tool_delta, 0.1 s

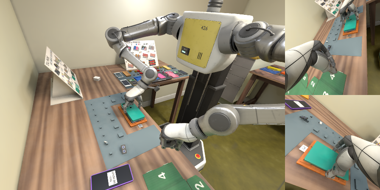R -23 490 600, 0 100 1, -89 0 -45, 51, tips 11 4 134, 17 95 135, 7 48 71, -11 45 64. L 138 435 317, -1 100 0, 94 1 -35, 0, tips 19 -44 122, 20 -58 123, 7 -48 73, -11 -45 65. Base. Camera 528, 4 54 84, 100 -7 0

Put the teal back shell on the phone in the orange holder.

R500501501500500500484t499507500i500493500m500499501r500500500 L500500500t500499499i501503499m500500499r500500500 B500500500
